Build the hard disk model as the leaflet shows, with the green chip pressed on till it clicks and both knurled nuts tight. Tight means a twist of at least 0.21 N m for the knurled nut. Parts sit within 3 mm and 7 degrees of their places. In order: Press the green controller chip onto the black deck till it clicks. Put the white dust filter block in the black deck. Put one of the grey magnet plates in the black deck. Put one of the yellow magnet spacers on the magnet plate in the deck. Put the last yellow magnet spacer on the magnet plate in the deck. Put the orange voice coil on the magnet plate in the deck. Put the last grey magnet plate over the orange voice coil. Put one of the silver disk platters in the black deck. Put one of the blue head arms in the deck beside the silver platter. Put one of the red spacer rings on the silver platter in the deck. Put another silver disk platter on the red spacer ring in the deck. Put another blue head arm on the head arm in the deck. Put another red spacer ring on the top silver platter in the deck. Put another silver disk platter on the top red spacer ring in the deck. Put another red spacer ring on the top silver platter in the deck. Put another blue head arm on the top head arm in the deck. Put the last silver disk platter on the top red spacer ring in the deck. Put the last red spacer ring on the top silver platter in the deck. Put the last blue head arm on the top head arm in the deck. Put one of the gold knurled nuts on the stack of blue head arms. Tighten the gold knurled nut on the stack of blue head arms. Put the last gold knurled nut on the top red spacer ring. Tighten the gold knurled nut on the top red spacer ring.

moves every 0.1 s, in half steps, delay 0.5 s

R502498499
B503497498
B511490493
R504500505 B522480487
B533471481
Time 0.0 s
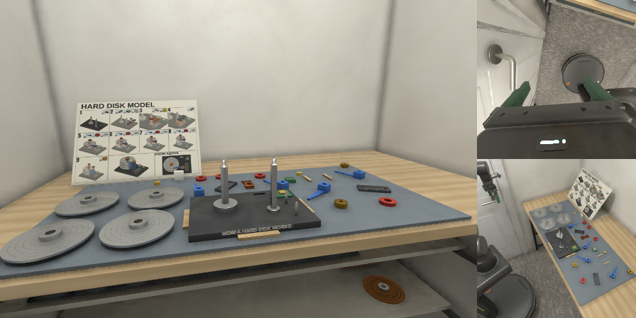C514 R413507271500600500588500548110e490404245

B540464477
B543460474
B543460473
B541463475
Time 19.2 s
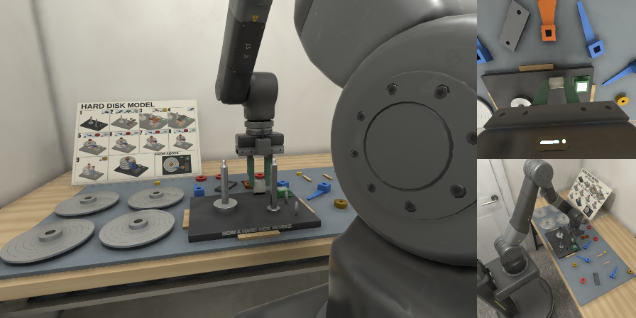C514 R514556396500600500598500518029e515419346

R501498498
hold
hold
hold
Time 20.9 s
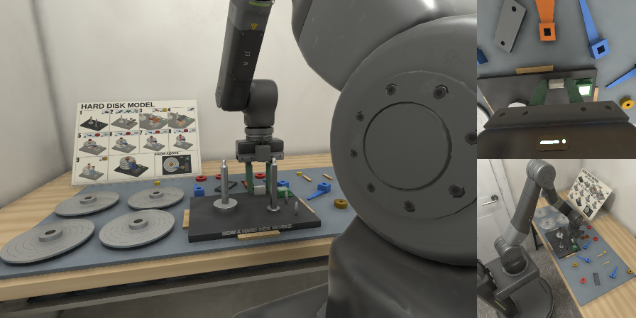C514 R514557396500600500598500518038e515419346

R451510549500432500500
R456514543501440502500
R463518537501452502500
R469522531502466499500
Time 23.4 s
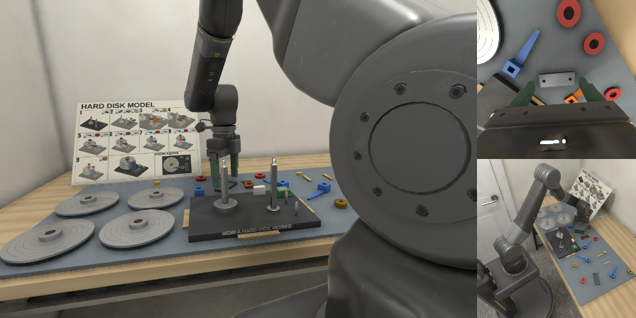C514 R491559419500600500547500588090e503432358

R499498498
hold
R499498498500500500479
hold
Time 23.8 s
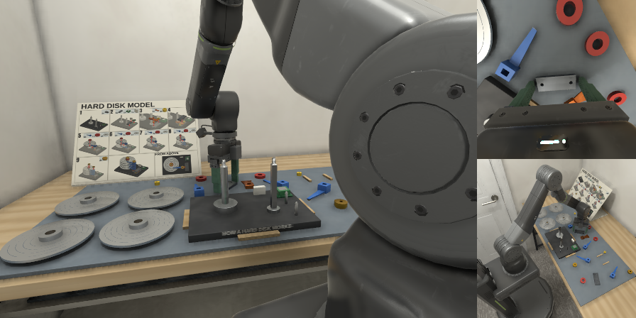C514 R492564419500600500547500588090e502434360

hold
hold
hold
hold
R503490497
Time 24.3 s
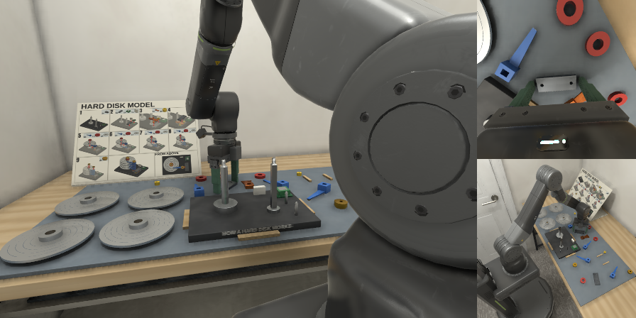C514 R491563419500600500547500588090e502434359

R511470495500502500500
R524454489500516500500
R540452479500544500500
R550460471500566500500
R552470469500574500500
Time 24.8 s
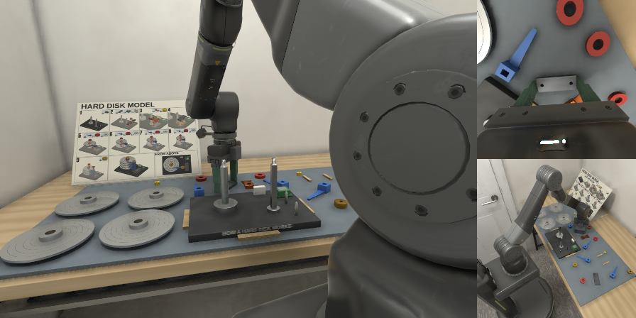C514 R491563419500600500547500588077e503434359

R547478468500578500500
R543482467499578498500
R542484463499578498500
R541486460500578500500
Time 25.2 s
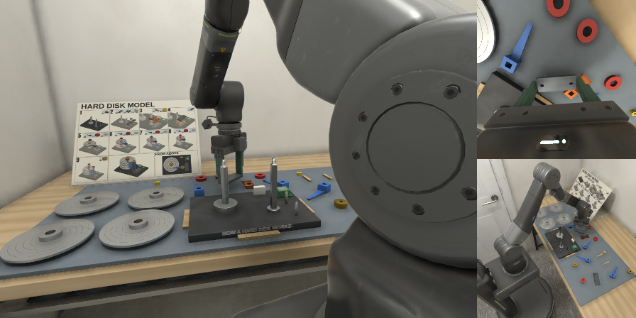C514 R498555416500600500565500576077e509426353

R540488458500578500500
R538490456500578500500
R536492457500580500500
R535492453500580500500
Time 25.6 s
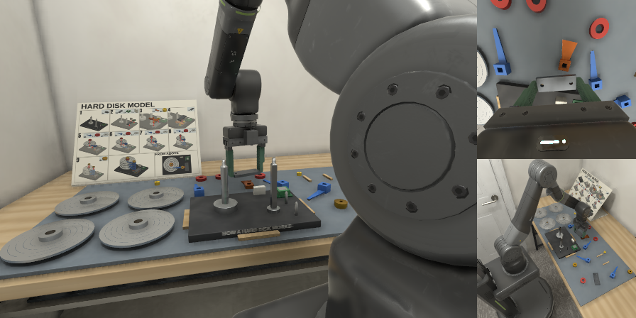C514 R508550409500600500596500527077e514420348

R532494452499578498500
R530496450499578498500
R525496449500576500500
R523496448500574500500
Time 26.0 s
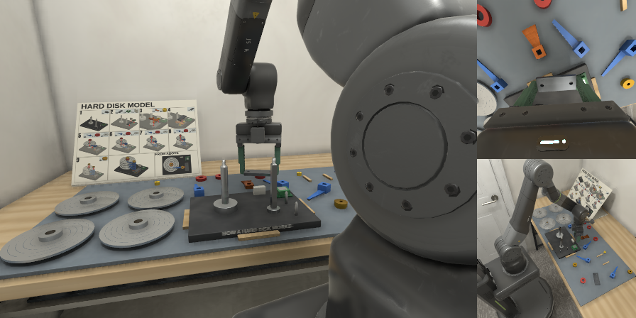C514 R516548401500600500595500469077e519416343

R522500446500566500500
R521504440500550500500
R518508439500532500500
R512512453500516500500
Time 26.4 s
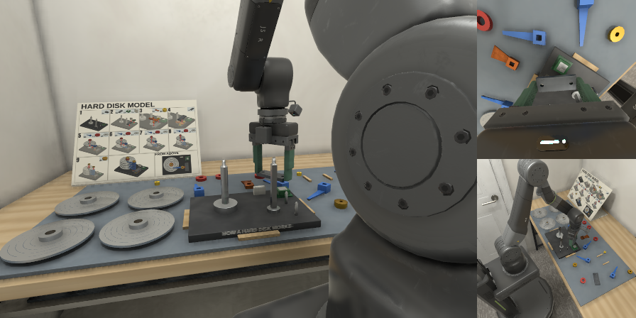C514 R523547390501600500561500421077e522412337

R505514472
R501508487
hold
hold
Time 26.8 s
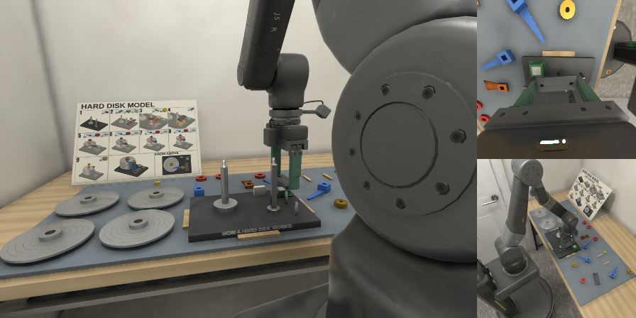C514 R528548378500600500522500402077e525409331

R500510500
R502522499
R502528499
R500530500
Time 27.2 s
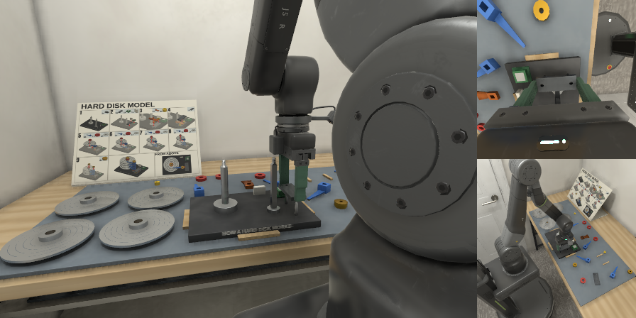C514 R529550373500600500518500402077e524409331

R500530500
R499526498
R501514498
hold
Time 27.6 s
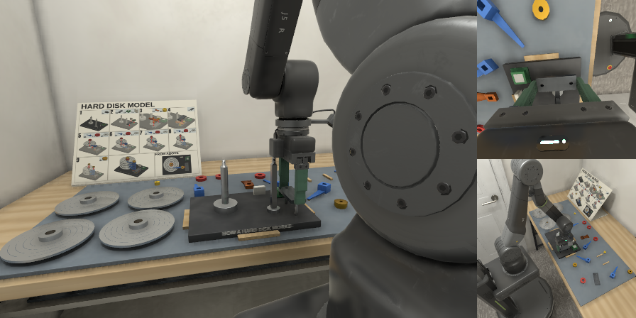C514 R530553374500600500518500402077e523411336

hold
R499500498500500500514
R499500498500500500508
hold
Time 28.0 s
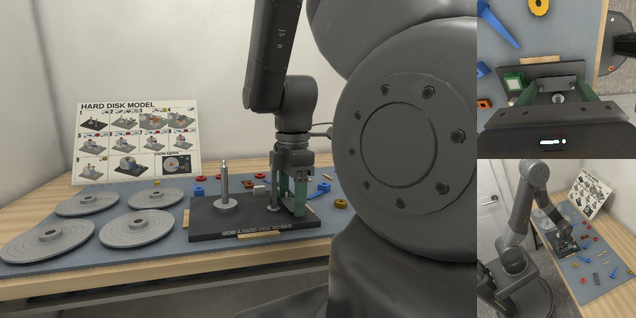C514 R529559374500600500518500402078e522414341

hold
R500496500
R500474500
R504450505
R513446538500492500500
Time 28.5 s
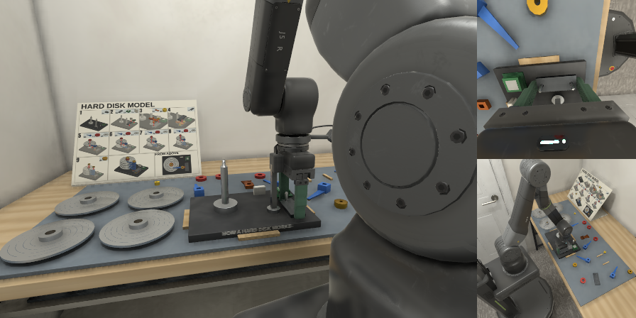C514 R529560373500600500518500402086e522414341

R526456578500480500500
R534472607500462500500
R539486616500446500500
R539496618500438500500
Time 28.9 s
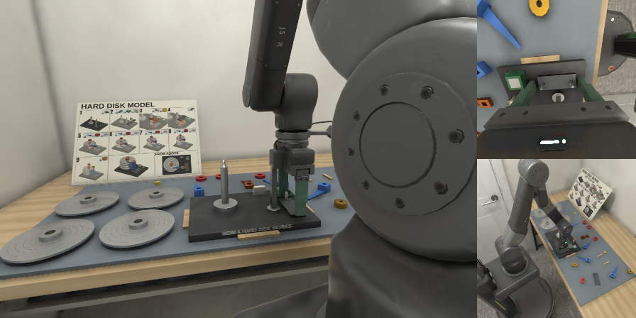C514 R530554374500600500518500402086e524411336

R540502620500436500500
R540506620500436500500
R537510618502436499500
R536516613502440499500
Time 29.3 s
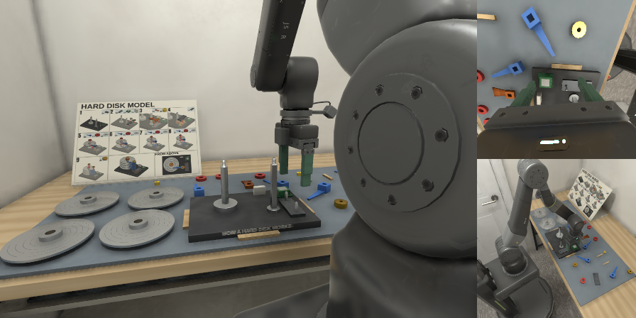C514 R536548395500600500543500410086e528414341

R535520602502448499500
R528524586502464499500
R521528567502480499500
R512528542
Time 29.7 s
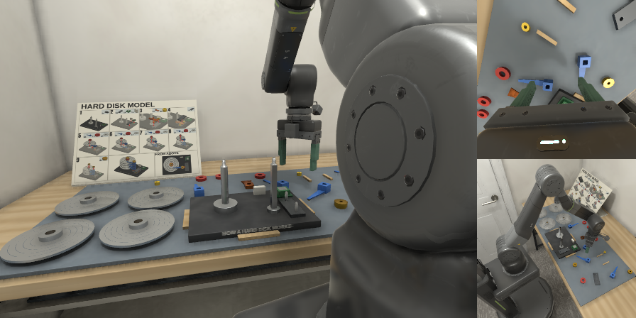C514 R544549422500600499580500440086e532425357

R506526521
R502514506
hold
hold
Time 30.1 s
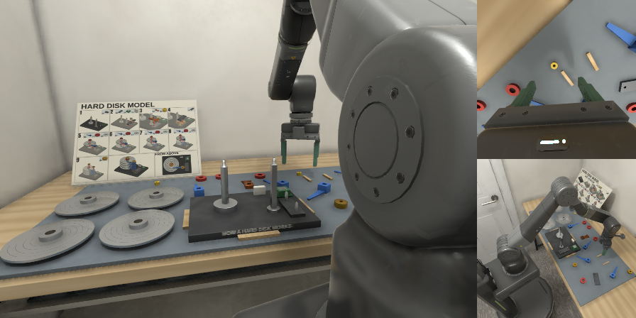C514 R550554441500600499594500465086e535438370

R499498498500500500500
hold
R499504498500500500460
R499516496500498500460
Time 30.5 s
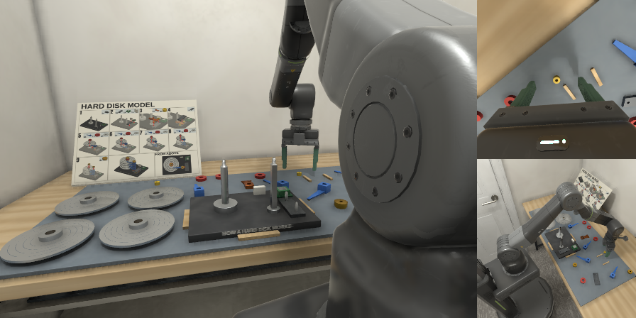C514 R551558444500600500594500466086e536441373

R499522496500498500460
R499520498
R499514498
R499506498502500499460
R499498498502500499480
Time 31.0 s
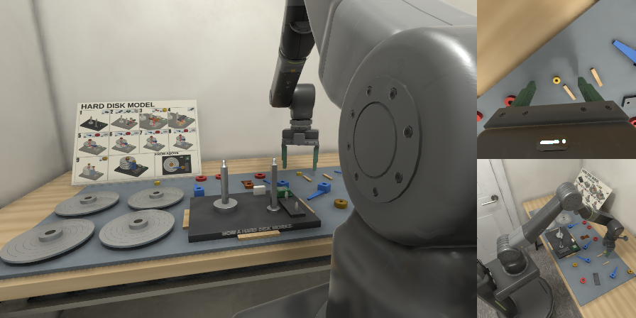C514 R551559444500600499594500466086e536442374

hold
hold
hold
hold
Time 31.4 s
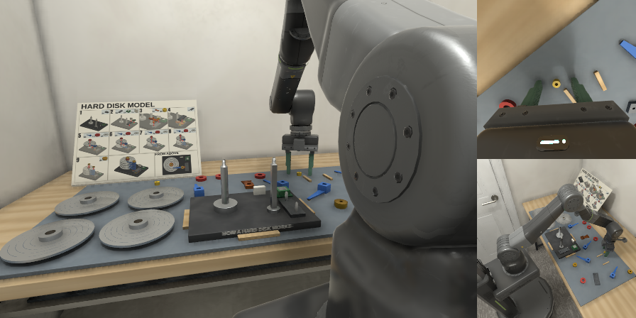C514 R551563444500600499594500467045e536444375

hold
R499498498500500500481
hold
hold
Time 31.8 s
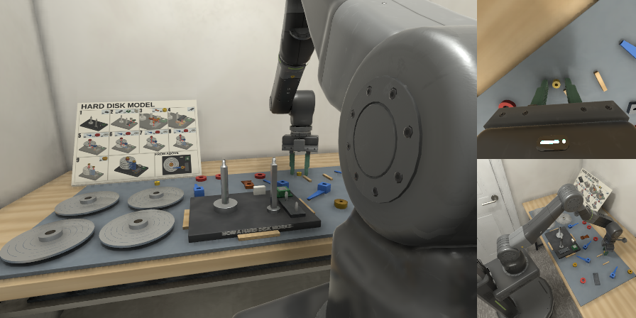C514 R551563444500600500594500467028e536444375

hold
R495488491
R492470477500502500500
R482458449500508500500
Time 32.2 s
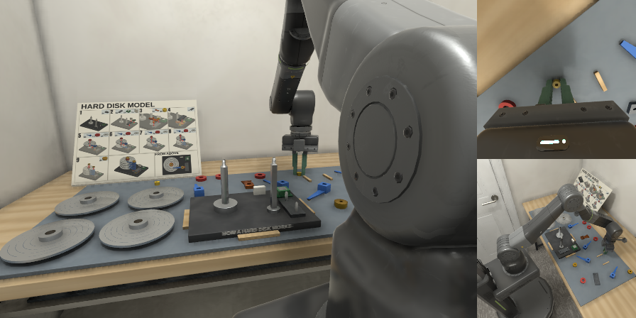C514 R551563444500600500594500467015e536444375

R469456417500518500500
R458462395500526500500
R456468386500532500500
R455472382498536501500
R454476380498536501500
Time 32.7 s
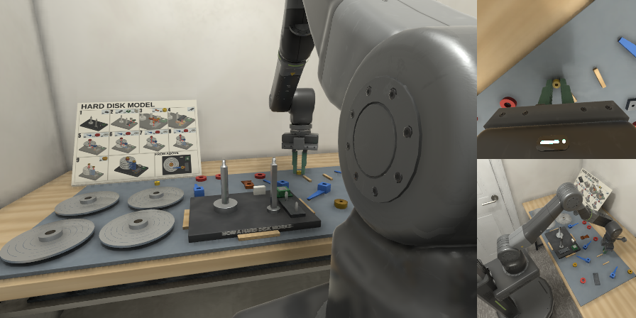C514 R550559441500600500594500465015e535438371

R455480382498534501500
R458486385498534501500
R463490398500526500500
R468496415500516500500
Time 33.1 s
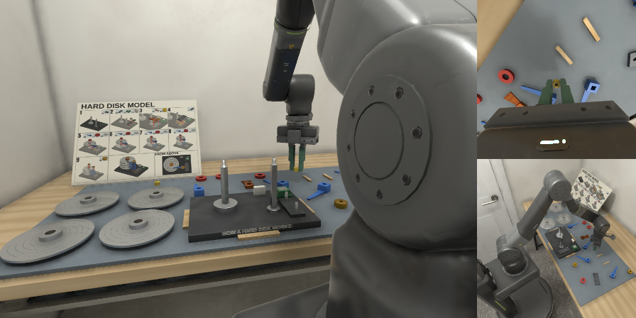C514 R542552419500600501585500447015e530423355

R476502436498508501500
R484510457
R491510475
R497504488
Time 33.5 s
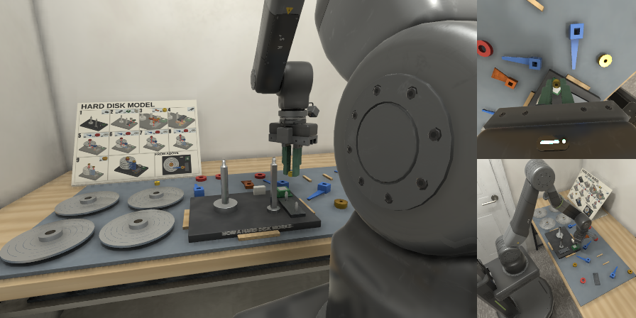C514 R533548394500600500568500427015e526413339

hold
hold
hold
hold
